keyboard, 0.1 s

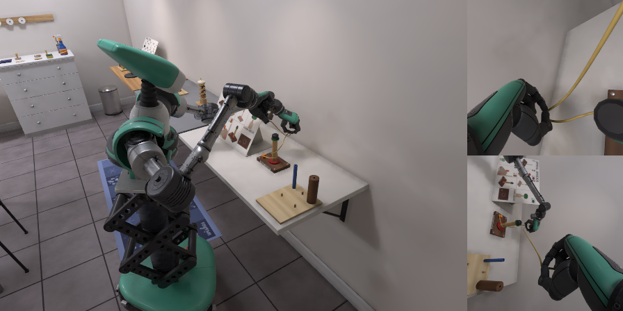R 104 444 962, 60 79 10, 2 -15 99, 0, tips 18 40 107, 19 53 109, 7 45 63, -10 43 56, -22 42 51. L 263 707 1363, 11 97 21, -96 5 26, 0, tips 18 -39 107, 19 -52 109, 7 -45 63, -10 -43 56, -22 -42 51. Base. Camera 840, -2 52 86, 100 4 0

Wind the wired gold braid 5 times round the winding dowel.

R> d1 r6 w3 L> a20 r1 w7 i1 e1 l1
